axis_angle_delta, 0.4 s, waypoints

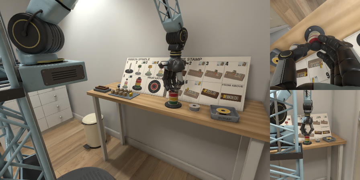R 620 -236 113, 1 3 -100, 39 92 3, 26, tips 0 -23 176, 30 16 176, 0 26 179, -30 18 177. Base. Camera -13 -654 347, 60 74 -31, 76 -65 -6

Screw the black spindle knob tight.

position: 0.0 0.1 0.0; rotation: 0.00 0.00 -1.00 50.6; gripper: 1.1; thumb: 0.0 0.9 -0.3; index: 0.0 0.1 0.1; middle: 0.0 -1.0 -0.2; ring: 0.0 0.0 0.0
base: 0.0 0.0 0.0
